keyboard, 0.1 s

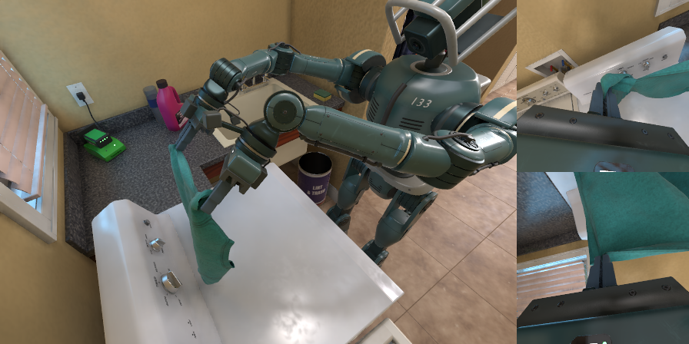R -231 378 482, -65 67 -35, 48 0 -88, 2. L -114 342 257, -66 65 -37, -8 43 90, 3. Base. Camera 1686, -5 71 70, 100 8 0

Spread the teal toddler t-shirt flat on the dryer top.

R> d2 f9 w1 x2 L> d4 f10 w2 i1 z2
